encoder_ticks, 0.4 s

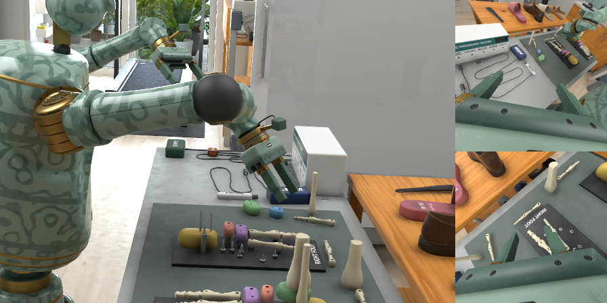R joints 122 38 -116 113 -151 112 85, 549 -260 140, 45 -46 -77, -72 -69 0, 54. L joints 51 79 -16 116 -82 80 -46, 462 284 278, 37 -73 -57, -86 -51 9, 110. Torso joints 272. Base. Camera -12 -1536 635, 30 91 -28, 95 -30 6
3431,2480,724,3336,330,3319,3011,54,2625,2946,1871,3362,1113,2962,1519,110,272,0,0,2048

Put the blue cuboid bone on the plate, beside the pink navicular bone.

3407,2499,753,3342,352,3237,2949,54,2625,2946,1871,3362,1113,2962,1519,110,272,0,0,2048
